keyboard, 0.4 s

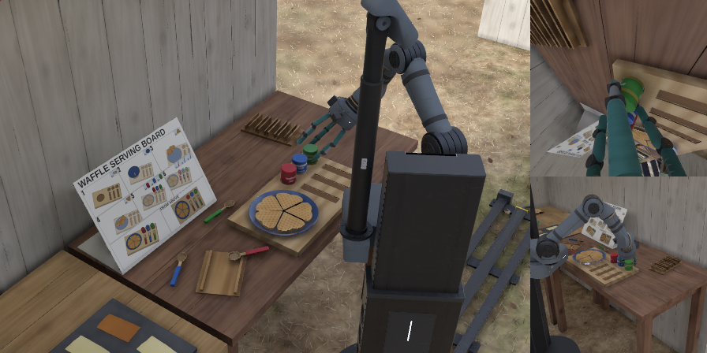R 156 1387 1983, -68 73 -10, 72 68 13, 72. Base. Camera 1468, 0 61 79, 100 0 0

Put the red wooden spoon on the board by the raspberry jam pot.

> d24 r55 w4 x24
